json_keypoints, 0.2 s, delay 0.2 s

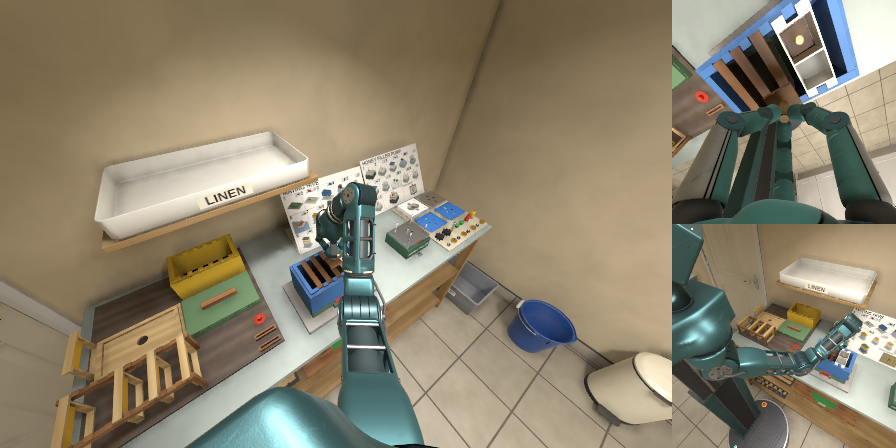R 336 454 1104, -1 0 -100, 48 -87 0, 9, tips 0 -13 153, 12 7 152, -11 6 152. Base. Head 55 42. Camera 78 69 1641, 43 61 -67, 82 -57 0
{"arm": {"points": [337.2, 454.5, 1224.1, 329.0, 466.9, 1104.1, 343.0, 441.5, 1104.0], "thumb": [0.0, -12.5, 152.6], "index": [11.7, 6.7, 152.4], "middle": [-10.7, 6.2, 152.4]}, "base": [0.0, 0.0, 0.000], "head": [0.959, 0.732]}

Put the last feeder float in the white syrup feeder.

{"arm": {"points": [394.6, 454.6, 1197.3, 389.1, 463.9, 1077.4, 398.9, 446.5, 1077.2], "thumb": [0.0, -7.5, 150.6], "index": [5.7, 1.7, 149.4], "middle": [-4.7, 3.2, 149.4]}, "base": [-0.3, 0.0, 0.000]}
